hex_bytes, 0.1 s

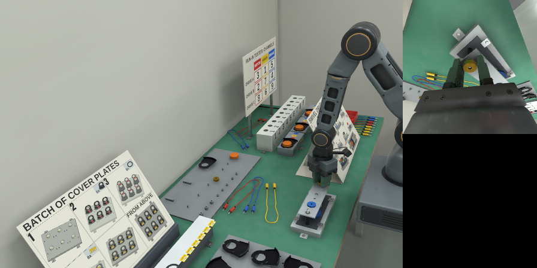R 359 787 1126, 0 100 0, 45 0 -89, 30. Base. Camera 878, -5 44 90, 99 11 0

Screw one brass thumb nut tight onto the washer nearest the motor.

8067FF80080C7FD580AF4800800800
